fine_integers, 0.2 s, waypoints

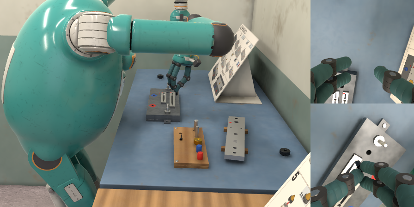R 352 26 110, -25 2 -97, -89 -41 22, 0, tips 0 -7 145, 12 6 147, -12 3 146. L 456 359 203, 1 0 -100, 99 -15 1, 30, tips 0 24 145, 12 -22 147, -12 -22 147. Base. Camera -16 -1275 533, 21 92 -34, 98 -21 2
35199,2578,10979,25176,-16418,-3320,0,0,-700,14513,1151,579,14671,-1152,333,14605,45617,35941,20293,23757,20465,186,2964,0,2437,14535,1151,-2237,14680,-1151,-2237,14680,0,0,0

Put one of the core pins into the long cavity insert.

36488,8943,10988,22617,-20227,-4119,0,0,-458,14422,1152,374,14653,-1151,189,14552,45621,35951,20271,23750,20461,175,2932,0,2402,14596,1152,-2321,14685,-1152,-2321,14685,24,7,-4
